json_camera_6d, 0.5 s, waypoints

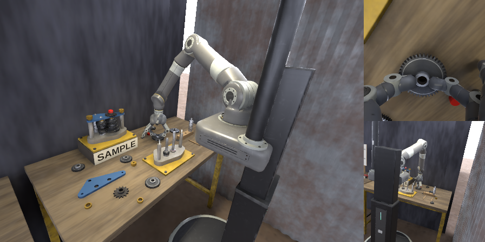R -176 107 1183, -9 92 38, -100 -9 -4, 20, tips 0 -26 158, 30 102 173, 0 17 160, -30 104 172. Base. Camera 589, 9 -92 -37
{"arm": {"position": [-0.176, 0.107, 1.183], "rotation": [0.000, 0.378, -0.926, -0.996, -0.088, -0.036], "gripper": 0.020, "thumb": [0.000, -0.026, 0.158], "index": [0.030, 0.102, 0.173], "middle": [0.000, 0.017, 0.160], "ring": [-0.030, 0.104, 0.172]}, "base": [0.000, 0.000, 0.000]}

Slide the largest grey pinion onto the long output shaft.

{"arm": {"position": [-0.127, 0.047, 1.087], "rotation": [-0.178, 0.358, -0.916, -0.980, -0.153, 0.131], "gripper": 0.005, "thumb": [0.000, -0.009, 0.149], "index": [0.030, 0.097, 0.175], "middle": [0.000, -0.008, 0.144], "ring": [-0.030, 0.096, 0.175]}, "base": [0.000, 0.000, 0.001]}
